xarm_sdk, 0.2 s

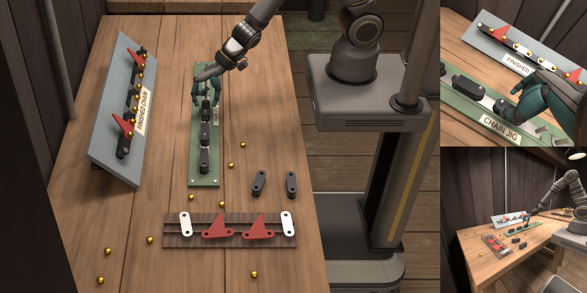R 482 131 68, 2 33 -94, 100 -3 1, 21, tips 12 16 104, 13 63 105, 5 37 62. Base. Camera 448 1321 984, 0 -74 -67, -100 0 0
arm.set_servo_cartesian([482.1, 131.2, 67.7, 179.3, -19.3, 88.6])
arm.set_gripper_position(221)
arm.move_thumb(12.4, 16.2, 104.1)
arm.move_index(12.6, 62.9, 105.4)
arm.move_middle(5.0, 36.7, 61.8)
base.move(0.0, 0.0, 0.0)

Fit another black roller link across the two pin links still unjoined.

arm.set_servo_cartesian([475.0, 178.2, 75.2, 179.7, -16.2, 86.0])
arm.set_gripper_position(242)
arm.move_thumb(12.5, 14.5, 104.1)
arm.move_index(12.6, 63.5, 105.4)
arm.move_middle(4.8, 36.9, 61.8)
